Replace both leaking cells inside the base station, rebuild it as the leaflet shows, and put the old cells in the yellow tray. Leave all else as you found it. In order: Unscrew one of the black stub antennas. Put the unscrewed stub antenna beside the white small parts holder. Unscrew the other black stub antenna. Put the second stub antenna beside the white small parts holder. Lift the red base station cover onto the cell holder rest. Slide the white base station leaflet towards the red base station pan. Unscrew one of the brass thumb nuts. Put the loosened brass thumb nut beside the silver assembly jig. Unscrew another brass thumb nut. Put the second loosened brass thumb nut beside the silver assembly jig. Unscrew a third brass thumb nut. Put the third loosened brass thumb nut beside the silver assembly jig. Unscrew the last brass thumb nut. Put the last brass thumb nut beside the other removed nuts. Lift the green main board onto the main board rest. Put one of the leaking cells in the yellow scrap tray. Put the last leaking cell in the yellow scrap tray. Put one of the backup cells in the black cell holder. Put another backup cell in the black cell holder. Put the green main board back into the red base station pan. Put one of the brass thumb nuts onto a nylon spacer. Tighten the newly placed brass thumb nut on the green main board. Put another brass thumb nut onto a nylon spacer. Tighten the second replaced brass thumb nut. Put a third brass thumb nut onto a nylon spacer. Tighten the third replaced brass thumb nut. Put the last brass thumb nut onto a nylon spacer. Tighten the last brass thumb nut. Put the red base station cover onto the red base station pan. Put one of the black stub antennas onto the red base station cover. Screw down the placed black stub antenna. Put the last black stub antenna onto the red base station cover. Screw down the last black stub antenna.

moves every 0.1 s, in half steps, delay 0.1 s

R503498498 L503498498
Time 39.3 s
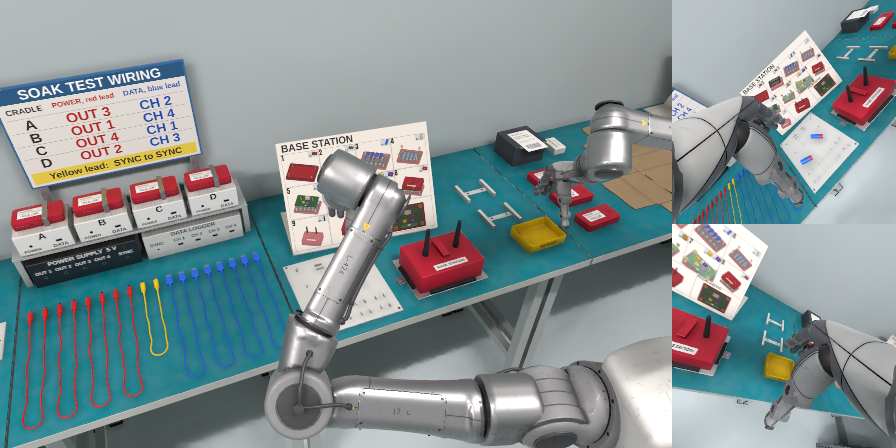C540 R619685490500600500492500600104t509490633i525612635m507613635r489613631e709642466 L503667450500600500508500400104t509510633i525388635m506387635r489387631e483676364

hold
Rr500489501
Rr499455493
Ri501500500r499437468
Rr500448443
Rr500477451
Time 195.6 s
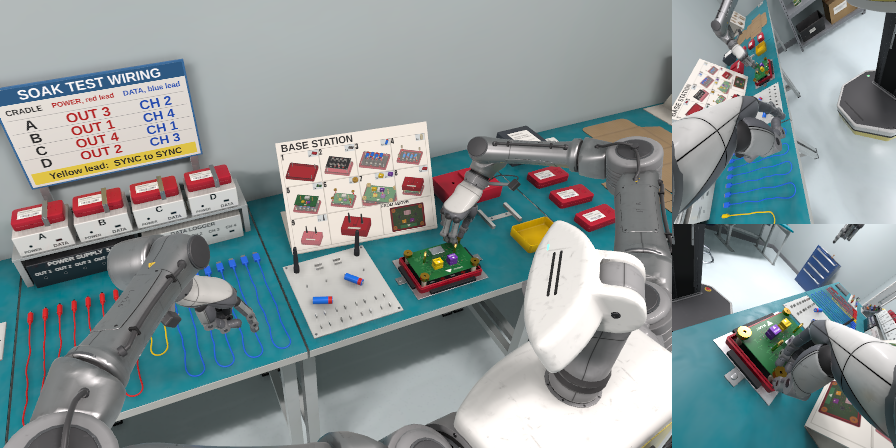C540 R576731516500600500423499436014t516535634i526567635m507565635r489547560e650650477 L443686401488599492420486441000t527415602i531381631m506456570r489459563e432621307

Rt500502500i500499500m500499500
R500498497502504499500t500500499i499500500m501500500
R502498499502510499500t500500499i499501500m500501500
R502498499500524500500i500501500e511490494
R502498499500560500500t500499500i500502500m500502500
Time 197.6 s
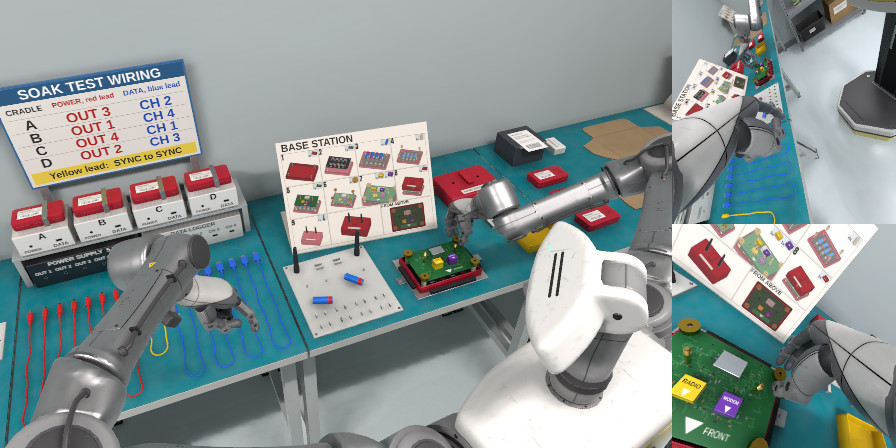C540 R576731516499600499491501600025t515529634i525571635m507571635r489543571e660645471 L443686401488599492420486441000t527415602i531381631m506456570r489459563e432621307

R500500497500616497500e397508544
R500500497499616496500
R500498497499616496500
R500498497499614496500e401512526
R499498496499596496500
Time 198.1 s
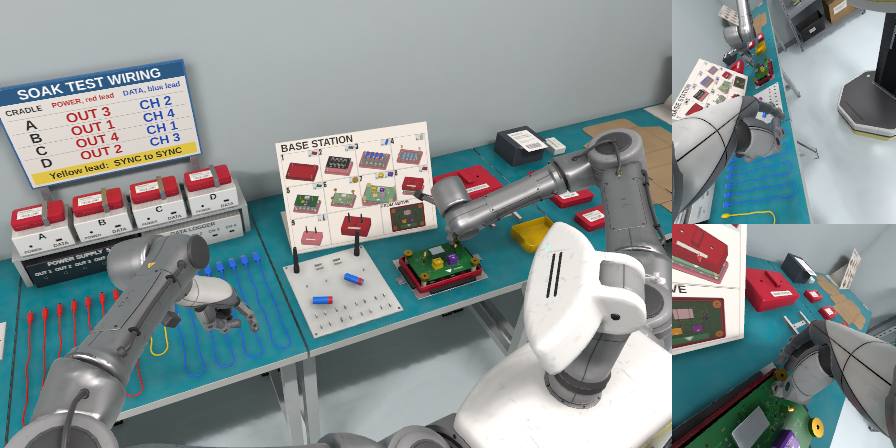C540 R576731517498600500574501567026t515529634i525571635m507571635r489544571e641647479 L443686401488599492420486441000t527415602i531381631m506456570r489459563e432621307

R499496496498566497500
R501498494498536497500
R502498496498514497500
R502498499499504498500
R502498499
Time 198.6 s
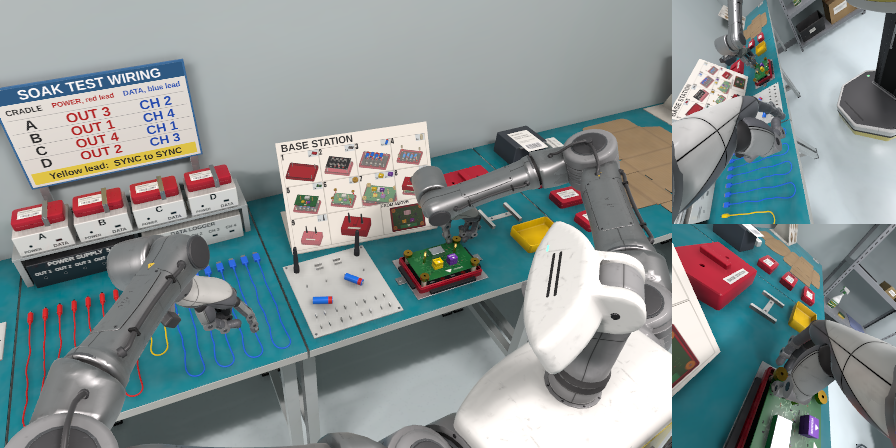C540 R576731516500600500595500530026t515529634i525571635m507571635r489544571e629649481 L443686401488599492420486441000t527415602i531381631m506456570r489459563e432621307

hold
Rt501503500i500496500m500496500
Rt501505500i500495500m500495500
R503498498500498500500i500495500m500495500
Rt501504500i500495500m500495500
Rt500499500i500495500m499500500
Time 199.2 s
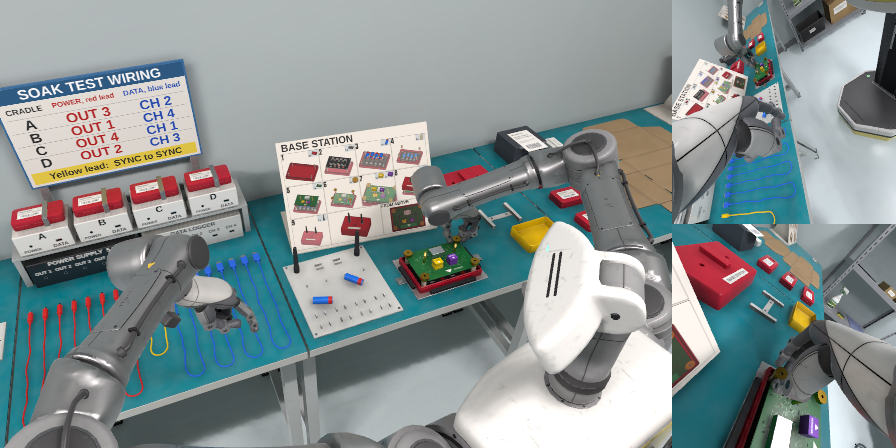C540 R576731516500600500595500531017t516533634i525566635m507567636r489544571e630649481 L443686401488599492420486441000t527415602i531381631m506456570r489459563e432621307

Ri500495500
Rt501505499i500498499m500496499r500500499
R500498497500498500500t501512497i499497498m500494498r500500497
R500498497500490500500t501510497
R502498499500480500500t501510498i499496499r500500497
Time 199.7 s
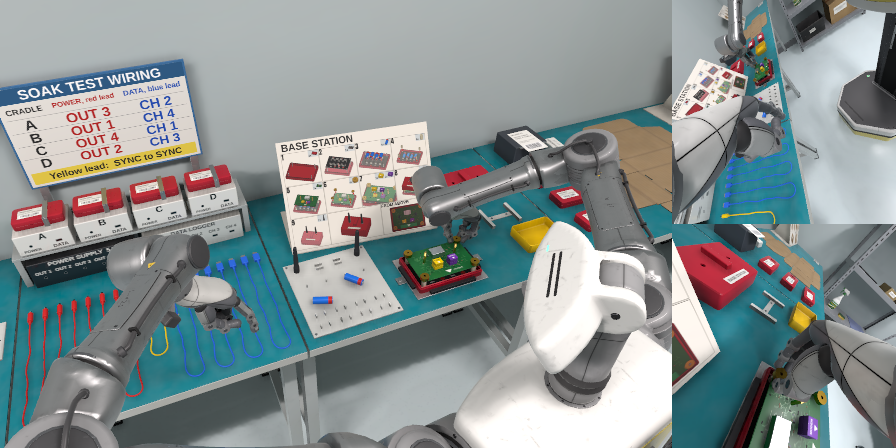C540 R576731516500600500594500533015t516534634i526564635m507566636r489544569e630649481 L443686401488599492420486441000t527415602i531381631m506456570r489459563e432621307

R502498499500464500500t501510498m500494498r500500497
R502498499500444500500t501510497i499495498r500500497e535490493
R502498499501424502500t501510497r500500497
R502498499500410503500t501512496i499494498m500493497r500501497
R503498498498402501500t501514496r500501497e578490477
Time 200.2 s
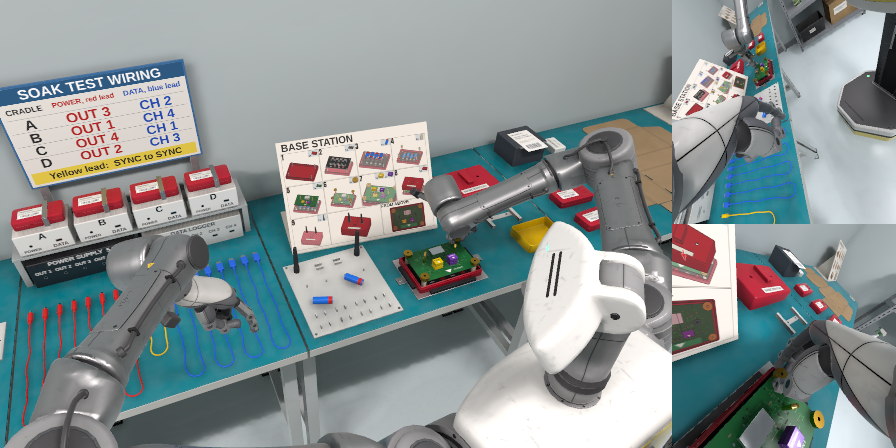C540 R576731516500600500563500577015t516534634i525564635m507566636r489544564e641647479 L443686401488599492420486441000t527415602i531381631m506456570r489459563e432621307

R504498499501398502500t501514496m499492497r500501497
R503498498501396502500t501514496i499494498
R503498498500398503500t501514496r500501498e583494464
R504498499500398503500t501514496
R504498499500398503500t501514496r500502499
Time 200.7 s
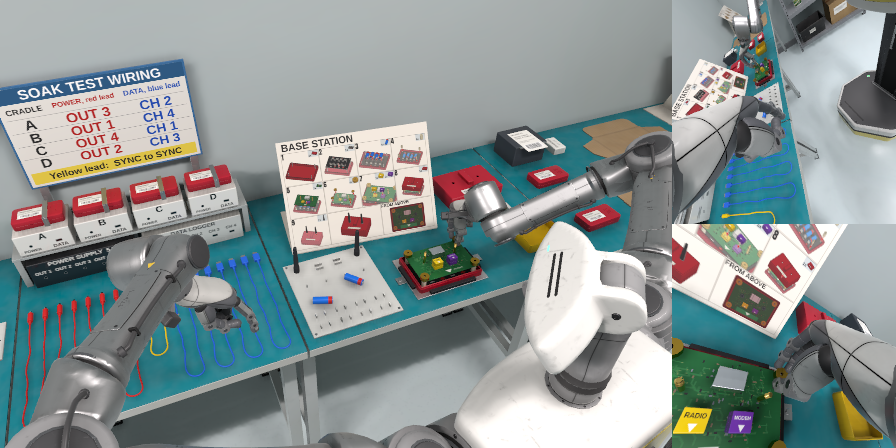C540 R576731516501600500477501597014t516534634i526563635m506565636r489546561e661644470 L443686401488599492420486441000t527415602i531381631m506456570r489459563e432621307

R504498499500398503500t501514496e545484470
R504500499498400501500t501514496
R503498500500414503500t501513496
R503498500498434504500t501513496e478458502
R502498503500450503500t501514496
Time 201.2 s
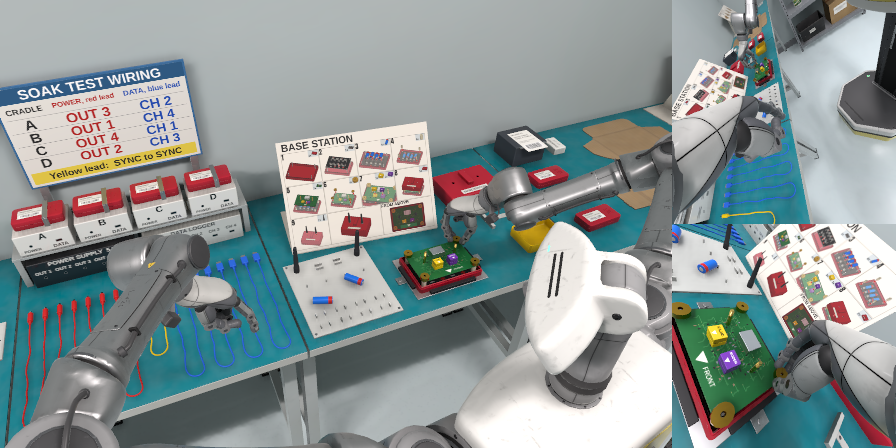C540 R576731516501600500414501551014t516534634i526564635m506565636r489547560e666637466 L443686401488599492420486441000t527415602i531381631m506456570r489459563e432621307

R502498503500456500500t501513496e463466511
R502498503500456500500t501513496e477500513
R501500502500446500500t501513496e495538514
R502500499499438498500t501513496e499562518
R502498499497430500500t501513496
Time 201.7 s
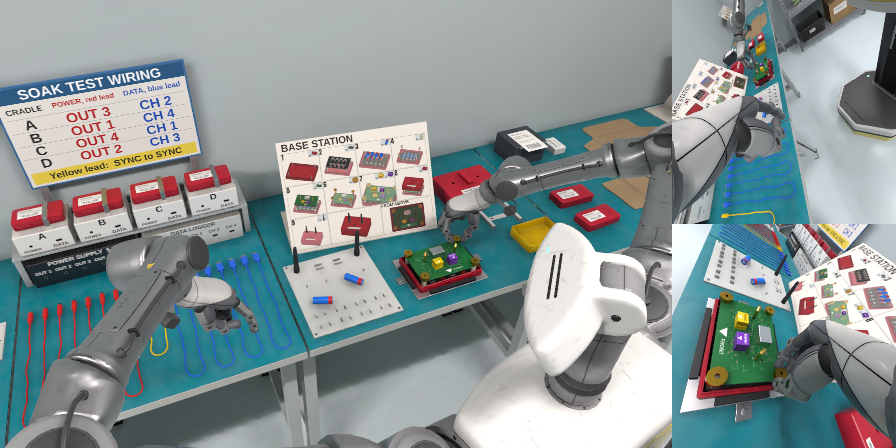C540 R576731516501600501400501507014t516535634i526564635m506565636r489547560e663640469 L443686401488599492420486441000t527415602i531381631m506456570r489459563e432621307

R500498500497418500500t501513496
R500498500498408501500t501513496m500492496e443550537
R499498498498416501500t501513496
R499498498497434500500t501513497
R500498500499464498500t501513496m500493497
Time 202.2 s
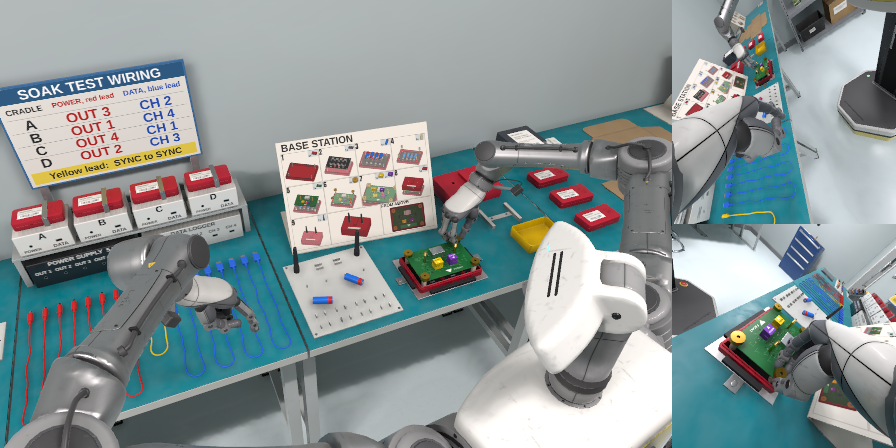C540 R576731516499600501419500441014t516534634i526564635m506565635r489547560e652651476 L443686401488599492420486441000t527415602i531381631m506456570r489459563e432621307

R500498500499486498500t501514496
Rt501514496
Rt501513496
Rt500510497i499495498m500494497
R499498498500502500500t500503499i500498499m500498499
R499498498500504500500t500499500i500501500m500501500
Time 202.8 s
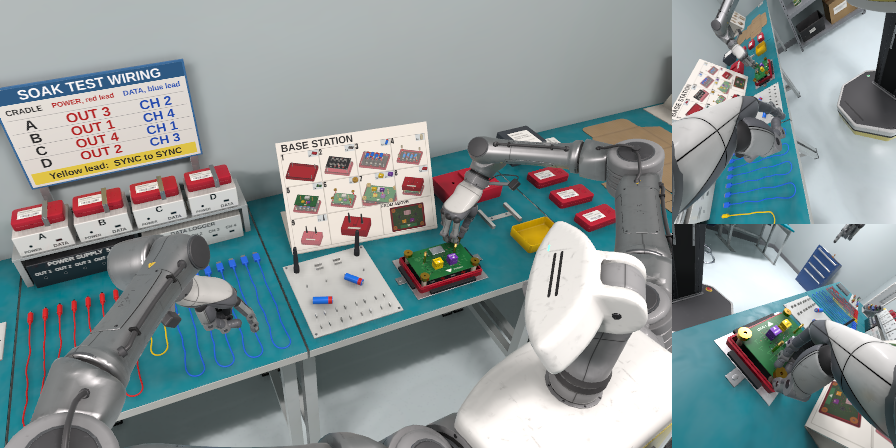C540 R576731516500600500423500436014t516534634i526564635m506565635r489547560e650652477 L443686401488599492420486441000t527415602i531381631m506456570r489459563e432621307

R500498497500510500500
R502498499500522500500i500501500m500501500
R502498499500556500500t500500499i500501500m500501500e535476483
R502498499502590499500t500498500i500503500m500503500
R503496498503594500500t499496500i500505500m500504500
